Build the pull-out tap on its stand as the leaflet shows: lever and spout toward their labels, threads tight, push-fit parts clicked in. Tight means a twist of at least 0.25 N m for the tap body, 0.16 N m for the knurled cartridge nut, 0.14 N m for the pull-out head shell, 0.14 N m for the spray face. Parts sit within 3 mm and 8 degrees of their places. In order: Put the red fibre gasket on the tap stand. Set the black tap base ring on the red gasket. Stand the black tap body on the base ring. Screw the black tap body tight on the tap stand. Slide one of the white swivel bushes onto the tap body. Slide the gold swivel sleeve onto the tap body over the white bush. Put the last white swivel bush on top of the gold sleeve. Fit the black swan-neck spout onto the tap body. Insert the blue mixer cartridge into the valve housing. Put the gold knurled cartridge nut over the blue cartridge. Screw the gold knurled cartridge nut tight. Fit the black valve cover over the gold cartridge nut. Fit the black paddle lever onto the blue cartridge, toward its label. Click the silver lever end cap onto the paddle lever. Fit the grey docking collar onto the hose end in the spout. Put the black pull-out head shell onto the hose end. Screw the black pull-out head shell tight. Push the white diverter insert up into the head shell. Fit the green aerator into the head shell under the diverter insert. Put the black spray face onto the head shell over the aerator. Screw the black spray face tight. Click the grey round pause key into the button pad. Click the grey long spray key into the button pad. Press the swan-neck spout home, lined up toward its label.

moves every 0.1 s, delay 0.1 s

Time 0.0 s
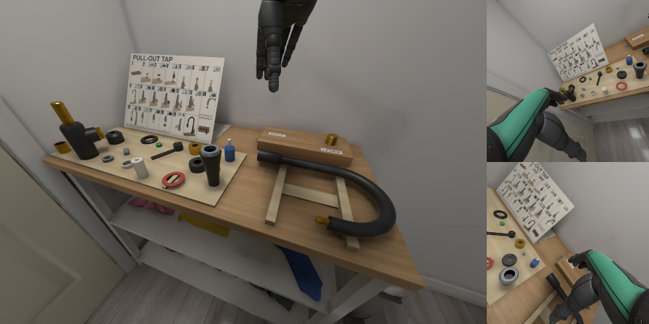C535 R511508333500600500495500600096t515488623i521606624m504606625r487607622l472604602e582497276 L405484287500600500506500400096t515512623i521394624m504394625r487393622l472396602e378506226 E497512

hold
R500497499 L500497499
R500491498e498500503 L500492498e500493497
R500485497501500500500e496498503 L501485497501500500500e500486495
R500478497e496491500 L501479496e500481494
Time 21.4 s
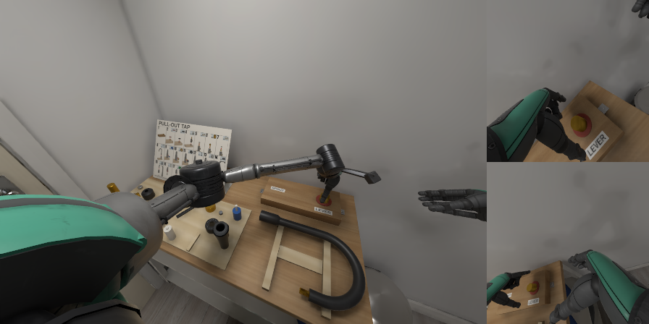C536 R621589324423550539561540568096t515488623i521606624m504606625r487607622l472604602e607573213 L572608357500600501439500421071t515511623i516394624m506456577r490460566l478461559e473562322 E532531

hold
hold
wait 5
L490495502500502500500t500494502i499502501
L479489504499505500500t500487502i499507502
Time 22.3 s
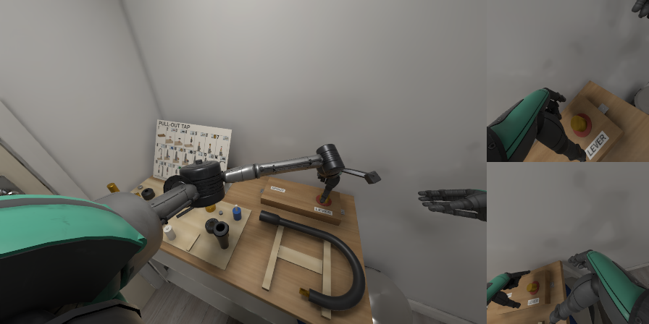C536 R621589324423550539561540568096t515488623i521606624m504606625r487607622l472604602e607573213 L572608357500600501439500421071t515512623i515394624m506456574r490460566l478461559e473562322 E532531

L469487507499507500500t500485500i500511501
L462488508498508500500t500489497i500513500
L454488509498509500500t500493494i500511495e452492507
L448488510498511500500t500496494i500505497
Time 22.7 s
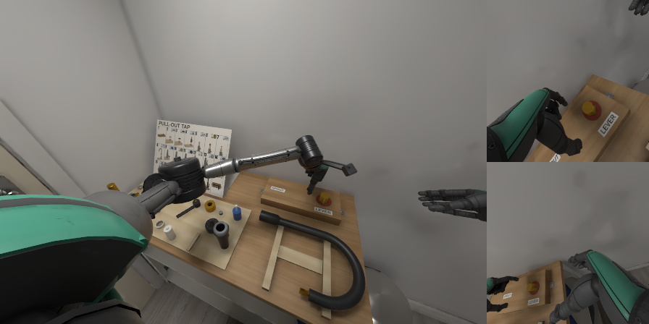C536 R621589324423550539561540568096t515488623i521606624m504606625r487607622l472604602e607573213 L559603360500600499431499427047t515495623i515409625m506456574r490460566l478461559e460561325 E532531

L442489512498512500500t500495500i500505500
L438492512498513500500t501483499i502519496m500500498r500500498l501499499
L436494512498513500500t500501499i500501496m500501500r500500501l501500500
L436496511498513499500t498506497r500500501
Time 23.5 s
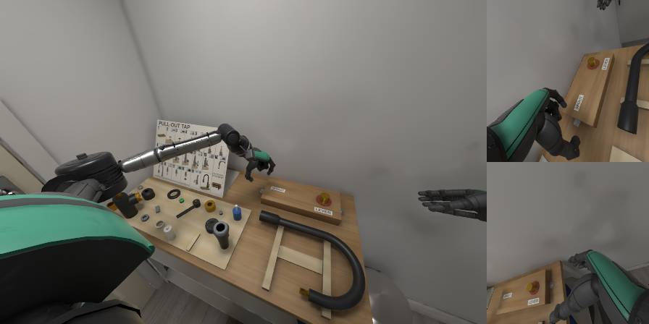C536 R621589324423550539561540568096t515488623i521606624m504606625r487607622l472604602e607573213 L508599369500600496410499457042t515492618i515414619m506456574r490460566l479461560e416551318 E532531

L436505510499512500500
L437506510499513500500
L436507510499513500500
L436508509499512500500
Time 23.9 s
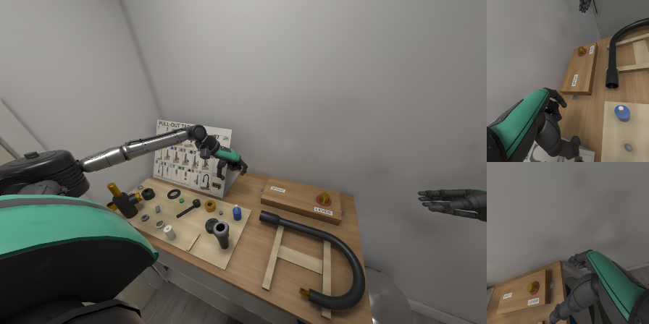C536 R621589324423550539561540568096t515488623i521606624m504606625r487607622l472604602e607573213 L478601374500600496403499475042t515492618i515414619m506456574r490460566l479461560e401543309 E532531

L437509508500512500500
L437511507500512500500
L437513507500511500500
L438514506501511500500
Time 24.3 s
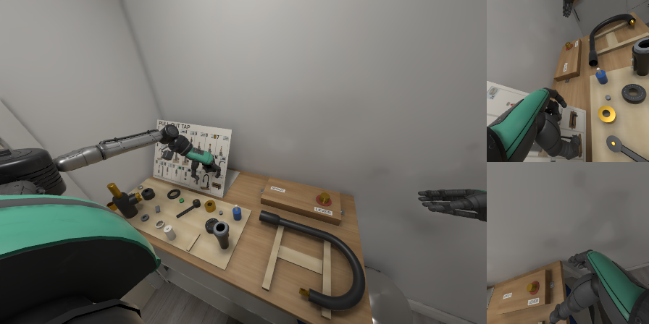C536 R621589324423550539561540568096t515488623i521606624m504606625r487607622l472604602e607573213 L455605377501600496401500490042t515492618i515414619m506456574r490460566l479461560e398540306 E532531

L439516505501511500500
L441517504502510500500
L447517503502509500500
L454517503501508500500
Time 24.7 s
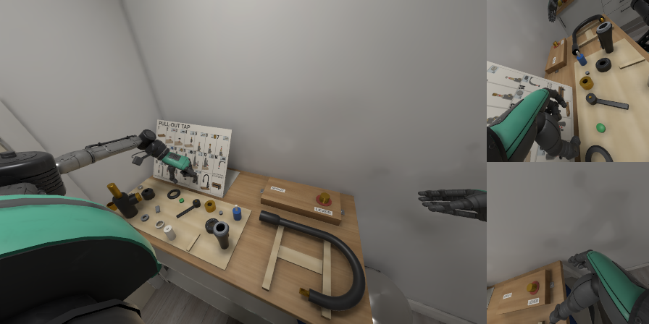C536 R621589324423550539561540568096t515488623i521606624m504606625r487607622l472604602e607573213 L430612379501600498400501504042t515492618i515414619m506456574r490460566l479461560e398541305 E532531

L463519502501506500500e512513510
L472519501501505501500
L482518501
L490517500500502501500
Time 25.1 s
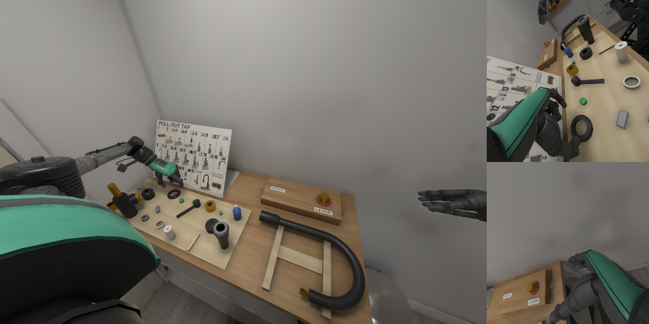C536 R621589324423550539561540568096t515488623i521606624m504606625r487607622l472604602e607573213 L415621380502600500401502513042t515492618i515414619m506456574r490460566l479461560e403548310 E532531

L495510500
hold
L500500500
hold
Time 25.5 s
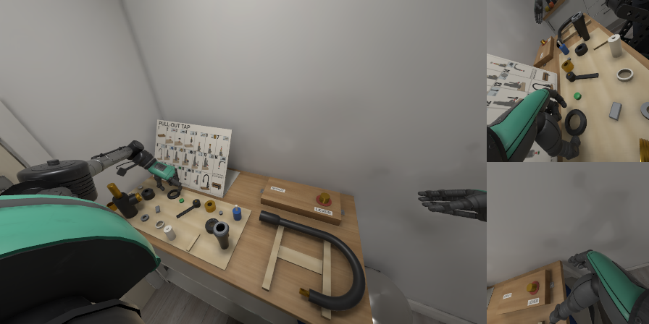C536 R621590324423550539561540568096t515488623i521606624m504606625r487607622l472604602e607573213 L414623380501600500401501514042t515492618i515414619m506456574r490460566l479461560e405550311 E532531

L500501500
L501505500
L502510501
L502513501
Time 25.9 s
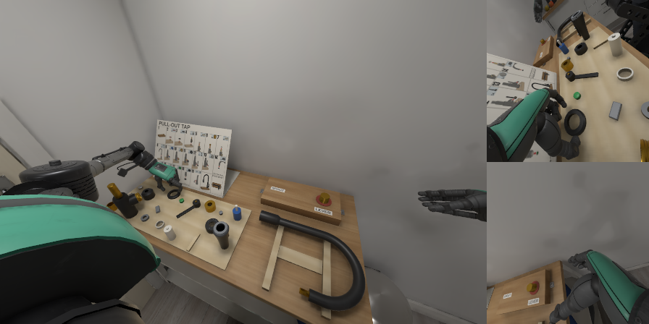C536 R621590324423550539561540568096t515488623i521606624m504606625r487607622l472604602e607573213 L414625380501600500401501513042t515492618i515414619m506456574r490460566l479461560e406551311 E532531

L501514500
L500513500
L500510500500499500500
L500507499
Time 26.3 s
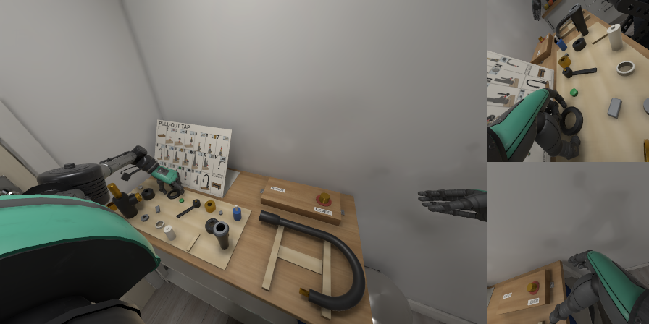C536 R621590325423550539561540568096t515488623i521606624m504606625r487607622l472604602e607573214 L414629381501600500401501513041t516492617i515414619m506456574r490460566l479461560e409554313 E532531

hold
L500507500
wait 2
L500508499t500499497i500504496
L500509500t500495493i500506493
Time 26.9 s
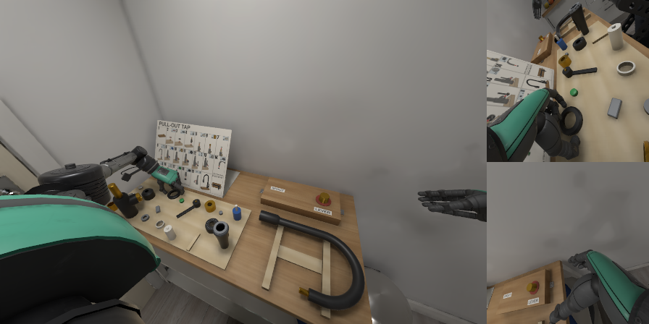C536 R621590325423550539561540568096t515488623i521606624m504606625r487607622l472604602e607573214 L414630381501600500401501512041t515492617i515414618m506456574r490460566l479461560e409554313 E532531

L501509500t500495493i500506493
L503507499t500496499i500501500
Lt500495501i500504501m500500498r500500498l500500499
L502504499m500500497r500500497l500500497
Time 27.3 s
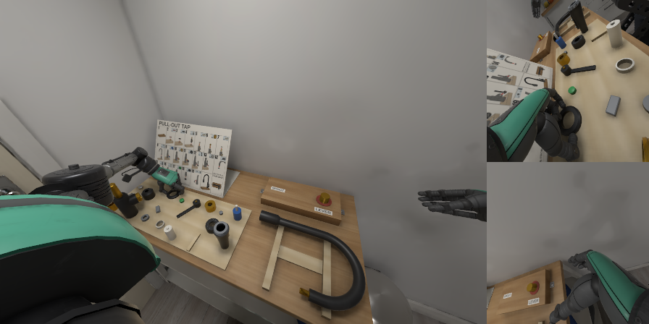C536 R621589325423550539561540568096t515488623i521606624m504606625r487607622l472604602e607573214 L414631381501600500401501512036t515489611i515419612m506456574r490460566l479461560e410555313 E532531

Lt501494499i501504499m500500497r500500497
L501504500m501500497r500500497l501500497
L501500499m501500497l501499498
L502496499
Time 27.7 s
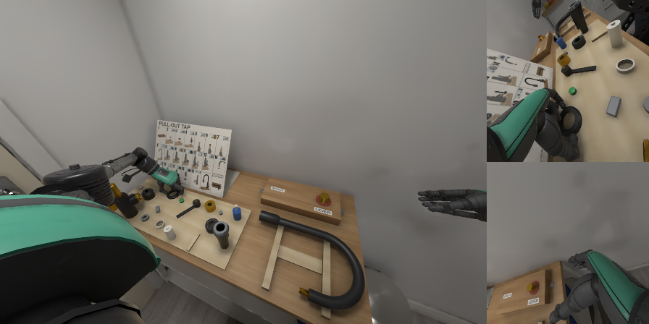C536 R621590325423550539561540568096t515488623i521606624m504606625r487607622l472604602e607573214 L414631381501600500401501512035t515488611i515420612m506456571r490460563l479461556e410555314 E532531

L501492499m500500498r500499498l500499499
L500490500t499496500i500503499
L500489500t499497500i500503499
L500488500t500496500i500504499m500500499r500499499l500500499
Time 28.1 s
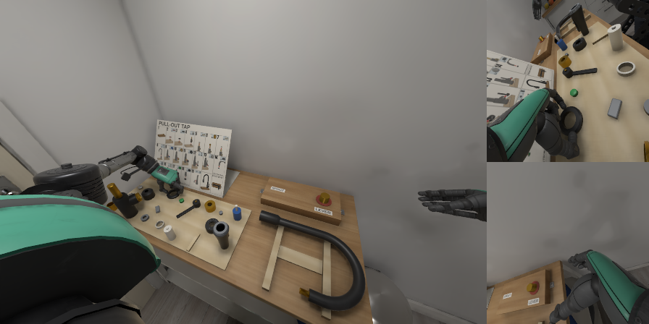C536 R621589324423550539561540568096t515488623i521606624m504606625r487607622l472604602e607573213 L414628381501600500401501512031t515485611i515422611m507456568r490459560l479460555e407553312 E532531

L500487500t501495499m500500498r500499498
L500486500t501494499i501505499m500499498l500499498
L500490499t501493498i501506498m500499498r500499498
Lm500499498r500499498l500499498
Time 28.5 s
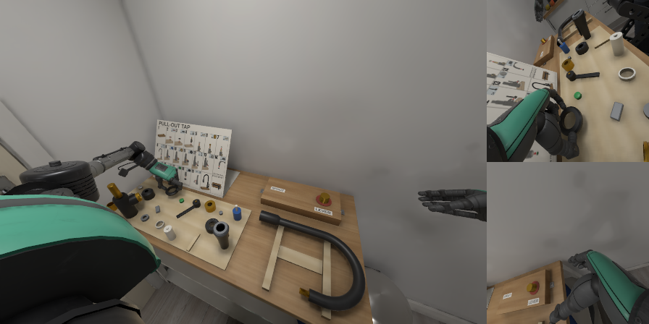C536 R621589324423550539561540568096t515488623i521606624m504606625r487607622l472604602e607573213 L414623381501600500401501513032t515485611i515422611m507456566r490458559l478459553e405550310 E532531

Lm500500498
Lm500500498r499500498
L501499500t500492499i501508498
L508492500500499500500t500491498i501509497
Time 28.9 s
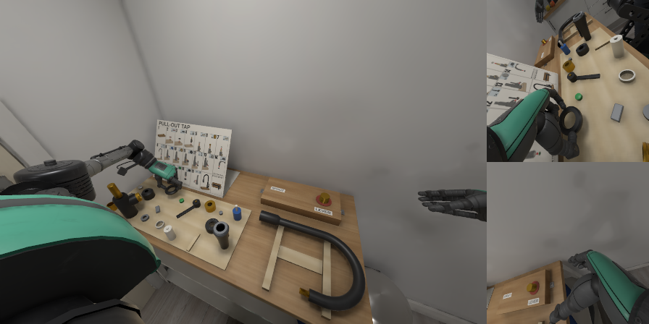C536 R621590324423550539561540568096t515488623i521606624m504606625r487607622l472604602e607573213 L414623380501600500401501513032t515485611i515422611m507455563r490457556l478458551e405550310 E532531

L517485499500497500500i501510497
L527482498500494500500t501490498r500499500
L536483496500492500500
L545482495500490500500
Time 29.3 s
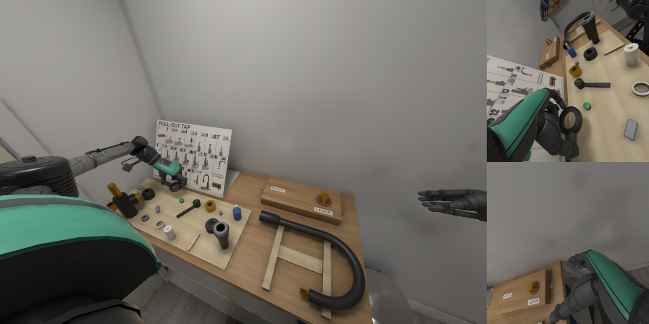C536 R621589324423550539561540568096t515488623i521606624m504606625r487607622l472604602e607573213 L423617380501600500400501507032t515485611i515422611m507455563r490457556l478458551e400546307 E532531

L552482495500489500500
L557482495500488500500
L561483494500487500500
L562484493500486500500
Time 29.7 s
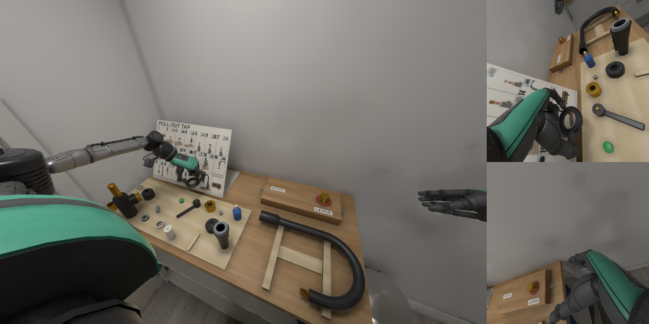C536 R621590324423550539561540568096t515488623i521606624m504606625r487607622l472604602e607573213 L444610378500600499400500491032t515485611i515422611m507455563r490457556l478458551e396539304 E532531

L563485493500486500500
L564487493501486499500
L564488492501485499500
L564490491501485499500
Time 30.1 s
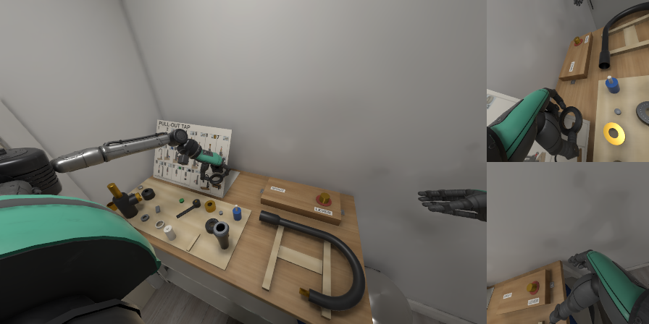C536 R621590324423550539561540568096t515488623i521606624m504606625r487607622l472604602e607573213 L471604375499600499404499471032t515485611i515422611m507455563r490457556l478458551e397539305 E532531

L564492491500485500500e519516517
L564493491500485499500
L564493491501484499500
L563497490501484500500
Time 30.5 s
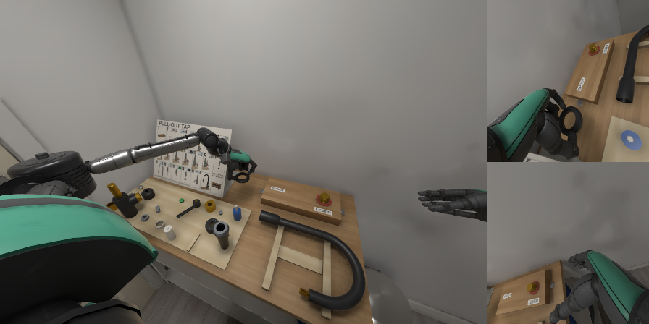C536 R621589324423550539561540568096t515488623i521606624m504606625r487607622l472604602e607573213 L500601371500600499414499449032t515485611i515422611m507455563r490457556l478458551e408548314 E532531

L563497490501484499500
L563498490501484499500
L563500490501484499500
L564503489501483499500e559517515
